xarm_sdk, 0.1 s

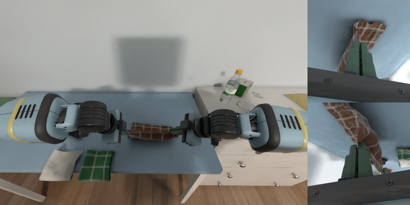R 493 -87 924, 41 55 -73, -91 24 -33, 2. L 493 131 920, 41 -16 -90, 91 7 41, 2. Base. Head 0 40. Camera 191 0 1339, 77 0 -64, 0 -100 0
right.set_servo_cartesian([493.3, -87.4, 924.2, -155.4, 37.0, -89.6])
right.set_gripper_position(13)
left.set_servo_cartesian([493.1, 131.1, 920.0, 155.6, 10.2, 89.7])
left.set_gripper_position(13)
base.move(0.0, 0.0, 0.0)
head.move(0.0, 40.0)

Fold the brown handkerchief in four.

right.set_servo_cartesian([469.8, -88.1, 908.6, -154.1, 36.5, -89.8])
right.set_gripper_position(1)
left.set_servo_cartesian([469.3, 130.9, 903.6, 154.4, 10.0, 89.5])
left.set_gripper_position(0)
